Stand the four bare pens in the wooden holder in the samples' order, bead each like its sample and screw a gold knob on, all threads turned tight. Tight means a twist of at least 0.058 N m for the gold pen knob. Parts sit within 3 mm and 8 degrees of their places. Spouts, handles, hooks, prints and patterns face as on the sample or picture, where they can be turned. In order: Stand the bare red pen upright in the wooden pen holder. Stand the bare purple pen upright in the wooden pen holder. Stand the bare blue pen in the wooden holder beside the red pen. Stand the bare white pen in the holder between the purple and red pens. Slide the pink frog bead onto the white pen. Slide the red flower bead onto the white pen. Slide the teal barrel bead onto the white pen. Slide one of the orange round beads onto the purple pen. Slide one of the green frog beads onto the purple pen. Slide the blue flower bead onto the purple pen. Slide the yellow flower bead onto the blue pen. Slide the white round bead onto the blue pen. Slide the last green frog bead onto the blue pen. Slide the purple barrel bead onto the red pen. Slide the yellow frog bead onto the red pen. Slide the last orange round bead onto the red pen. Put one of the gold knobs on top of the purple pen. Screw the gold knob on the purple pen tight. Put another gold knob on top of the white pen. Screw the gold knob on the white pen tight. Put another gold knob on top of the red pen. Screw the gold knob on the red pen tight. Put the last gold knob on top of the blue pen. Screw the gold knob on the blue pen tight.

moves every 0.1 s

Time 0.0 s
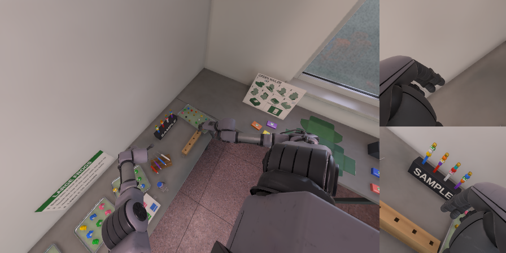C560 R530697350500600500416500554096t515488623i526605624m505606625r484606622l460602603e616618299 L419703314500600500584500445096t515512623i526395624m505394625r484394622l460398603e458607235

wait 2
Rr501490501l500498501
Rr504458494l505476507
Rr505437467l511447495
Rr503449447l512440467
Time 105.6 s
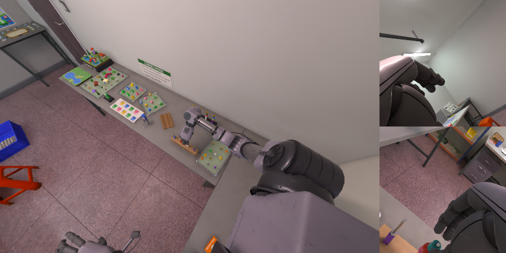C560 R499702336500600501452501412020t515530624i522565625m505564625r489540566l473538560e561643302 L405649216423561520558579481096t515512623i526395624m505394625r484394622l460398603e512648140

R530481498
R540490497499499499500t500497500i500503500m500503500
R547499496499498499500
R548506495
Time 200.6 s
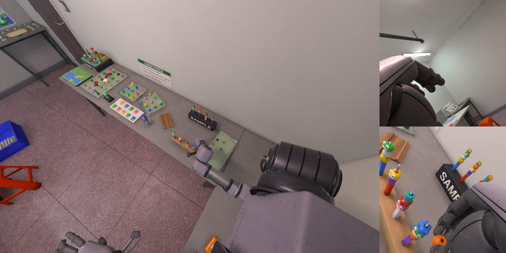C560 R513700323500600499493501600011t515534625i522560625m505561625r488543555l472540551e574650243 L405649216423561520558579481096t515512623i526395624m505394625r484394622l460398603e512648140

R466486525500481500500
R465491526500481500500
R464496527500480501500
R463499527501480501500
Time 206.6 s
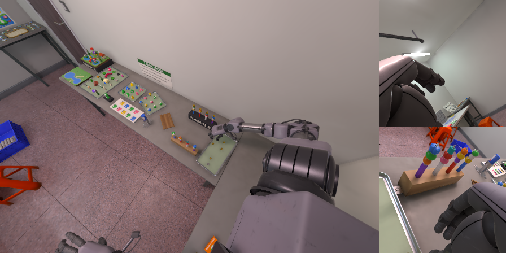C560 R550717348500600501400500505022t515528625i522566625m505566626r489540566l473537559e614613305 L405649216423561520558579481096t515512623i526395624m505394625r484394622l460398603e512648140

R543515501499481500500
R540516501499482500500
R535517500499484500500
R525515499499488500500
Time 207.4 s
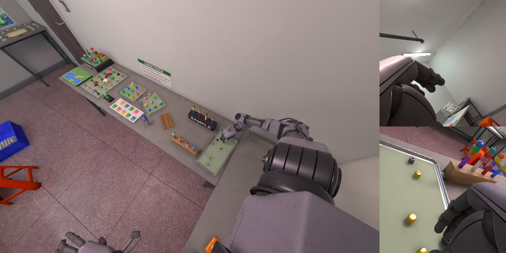C560 R571727348500600500404500473022t515528625i522566625m505566626r489540566l473537559e608618307 L405649216423561520558579481096t515512623i526395624m505394625r484394622l460398603e512648140

hold
R501504500500499500500
R501510500500497500500
R500517500500495500500
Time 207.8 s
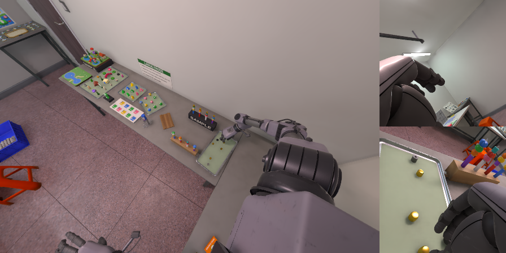C560 R571729348500600500404500470022t515528625i522566625m505566626r489540566l473537559e606620307 L405649216423561520558579481096t515512623i526395624m505394625r484394622l460398603e512648140

R500522501500495500500
R500523500500496500500
R499520499500497499500
R500514500
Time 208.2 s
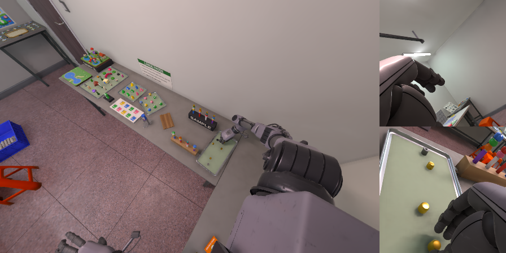C560 R571738348500600500406500465022t515528625i522566625m505566626r489540566l473537559e594629307 L405649216423561520558579481096t515512623i526395624m505394625r484394622l460398603e512648140

R500508500
hold
R500501500
hold
Rt500503500i500499500m500498500
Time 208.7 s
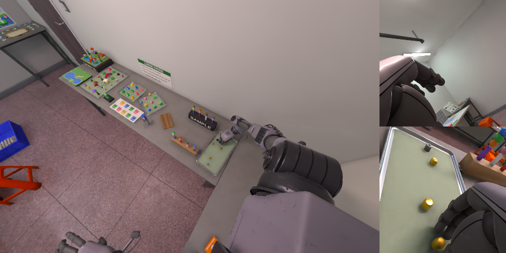C560 R571740348500600500407500464022t515528625i522566625m505566626r489540566l473537559e590631307 L405649216423561520558579481096t515512623i526395624m505394625r484394622l460398603e512648140

Rt500506500i500496500m500495500
Rt500506500m500495500
Rt500506500i500495500m500494500
Rt500506500i500495500m500494500
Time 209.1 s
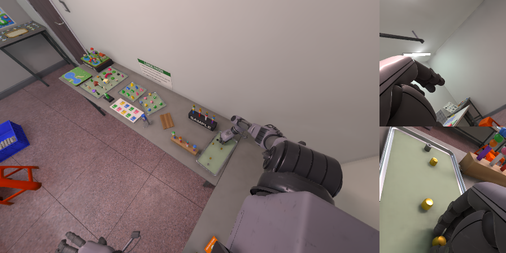C560 R571740348500600500407500464012t515534625i522562625m505560626r489540566l473537559e590631307 L405649216423561520558579481096t515512623i526395624m505394625r484394622l460398603e512648140

Rt500501499i500495500m500499499
Rt500504499i500499500m500498499
Rt501509497i500498499m500496498r500500499
Rt501513496i500497498m500494498r500500497l500500498
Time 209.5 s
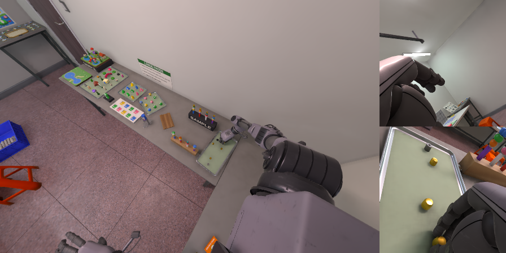C560 R571740348500600500407500464010t515535625i522560626m505559626r489540566l473537559e590631307 L405649216423561520558579481096t515512623i526395624m505394625r484394622l460398603e512648140

Rt501510497m500495498
Rr500500497l500500497
Ri500495499m500495498r500500497
Rl500500498
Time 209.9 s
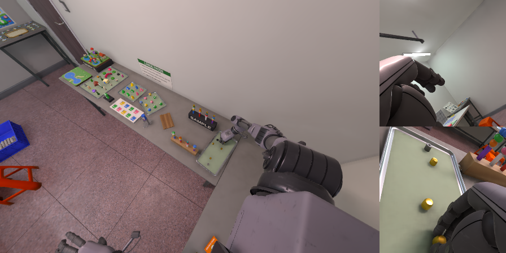C560 R571740348500600500407500464008t515536624i522560625m505559626r489540562l473537556e590631307 L405649216423561520558579481096t515512623i526395624m505394625r484394622l460398603e512648140

Rr500500497l500500498
Rt501509497l500500498
Rt501510497m500494498r500501497l500501498
R497497499r500501497l500501498
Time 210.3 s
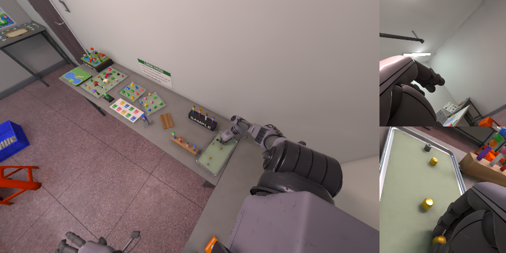C560 R571740348500600500407500464008t515536624i522560625m505559626r488541559l473538554e590631307 L405649216423561520558579481096t515512623i526395624m505394625r484394622l460398603e512648140

R493492498500499500500t500510497l500501498
R484485495500495500500i500495498r500501498
R475479492500492501500i500494498l500501499
R466473490500488501500t500511497m500494497r500502499
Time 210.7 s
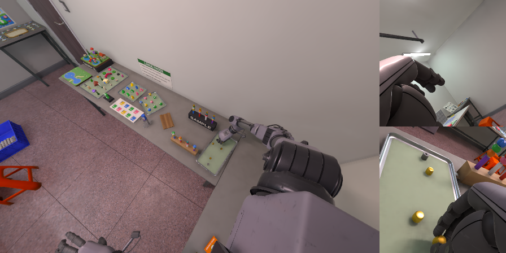C560 R565734346500600500409500459008t515536624i522560625m505558626r488542556l473539552e598628305 L405649216423561520558579481096t515512623i526395624m505394625r484394622l460398603e512648140

R462470488500485501500r500501500l500501499
R460470487500483500500t501512496l500501499
R459470487500482500500
R459469487499482501500
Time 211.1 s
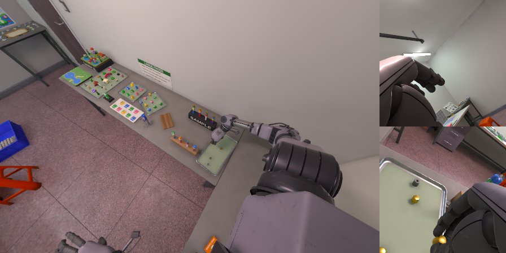C560 R549722341500600501421501438007t515537624i522560625m505558625r488543556l472540551e602625305 L405649216423561520558579481096t515512623i526395624m505394625r484394622l460398603e512648140

R460469488499482501500
R459469487500482500500
R458470487500482500500
R457472486499482500500
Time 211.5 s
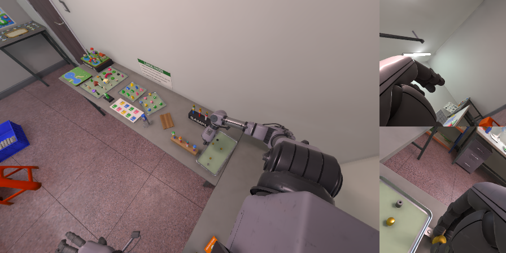C560 R531709336500600501440500420007t515537624i522560625m505558625r488543556l472540551e596628306 L405649216423561520558579481096t515512623i526395624m505394625r484394622l460398603e512648140

R458474487499483500500
R458478487500483500500
R460483488500485500500
R469490490499488500500
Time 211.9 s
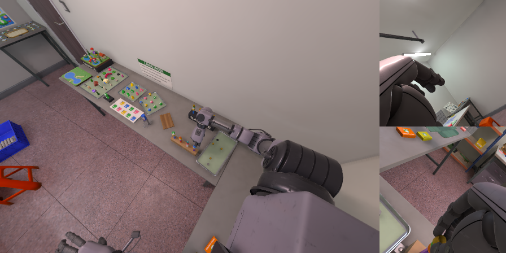C560 R514699330500600500461500408007t515537624i522560625m505558625r488543556l472540551e581638303 L405649216423561520558579481096t515512623i526395624m505394625r484394622l460398603e512648140

R479495493499492500500
R491499497
R497500499500499500500t500511496
hold
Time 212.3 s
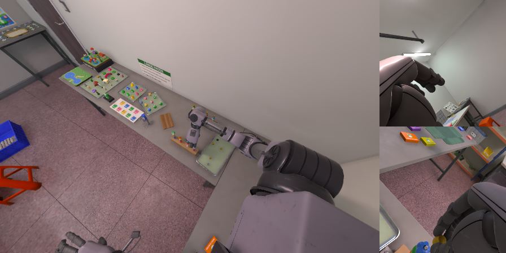C560 R509698329500600500468499405007t515537624i522560625m505558625r488543556l472540551e573642301 L405649216423561520558579481096t515512623i526395624m505394625r484394622l460398603e512648140

hold
R501501500
R502503500
R502506500
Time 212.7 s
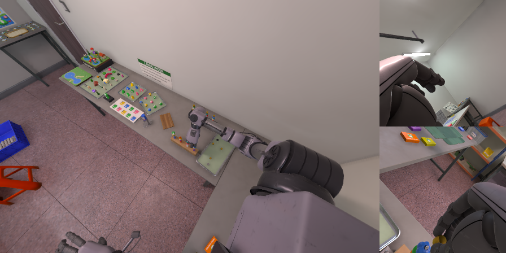C560 R509698329500600500468499405008t515537624i522560625m505558625r488543556l472540551e573642301 L405649216423561520558579481096t515512623i526395624m505394625r484394622l460398603e512648140

R502508500
R502508500501500500500
R502509500
R501509499
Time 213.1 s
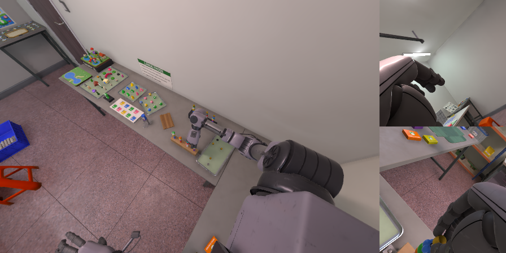C560 R510702329500600500468500405008t515537624i522560625m505558625r488543556l472540551e573643299 L405649216423561520558579481096t515512623i526395624m505394625r484394622l460398603e512648140

R500507500
R499505500
R500503500500504500500
R500502499500522500500
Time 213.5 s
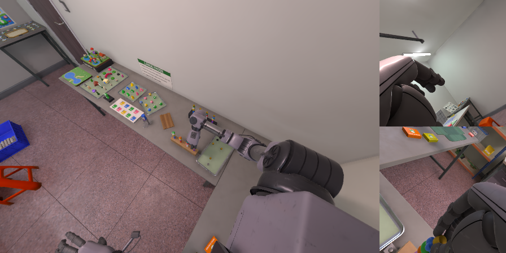C560 R509704328500600500466500406007t515537624i522559625m505558625r488543556l472540551e572643299 L405649216423561520558579481096t515512623i526395624m505394625r484394622l460398603e512648140

R501502500500541499500
R502501499500552500500
R501501498500554500500
R500502498500555501500
